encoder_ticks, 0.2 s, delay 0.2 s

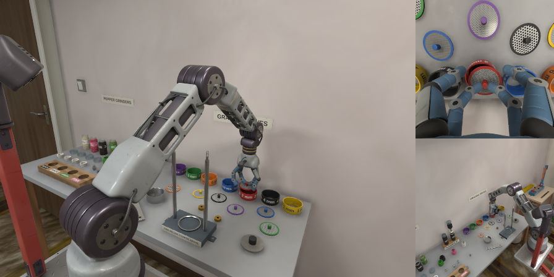R joints 10 45 83 0 52 -100, 913 -113 75, 0 1 -100, 0 100 1, 65, tips 18 -41 147, 18 41 146, -18 11 147, -18 -12 147. Torso joints 430. Base. Camera 6 -414 599, 83 46 -32, 49 -87 3
2163,2566,2990,2052,2640,905,65,18,-41,147,18,41,146,-18,11,147,-18,-12,147,430,0,0,2048

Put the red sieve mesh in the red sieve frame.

2165,2571,2988,2050,2635,904,65,18,-40,147,18,41,146,-18,-1,142,-18,2,142,430,0,0,2048
